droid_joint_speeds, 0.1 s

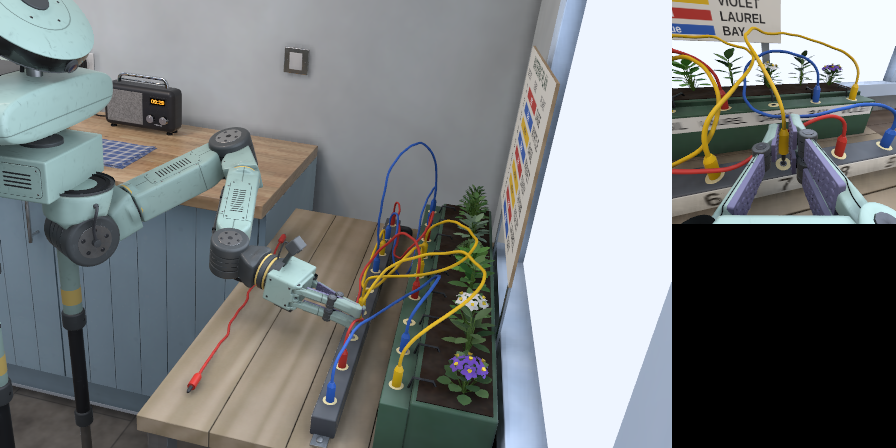R joints -55 109 89 135 -18 -62 80, 787 -147 83, 95 -26 -15, -26 -96 0, 11. Torso joints 573. Base. Camera 849 -1045 628, -11 91 -40, 98 16 10

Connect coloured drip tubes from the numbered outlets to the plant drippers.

[0.02, -0.23, 0.01, 0.02, 0.09, -0.08, 0.16, 1.00, 0.005, 0.000, 0.000, 0.00]
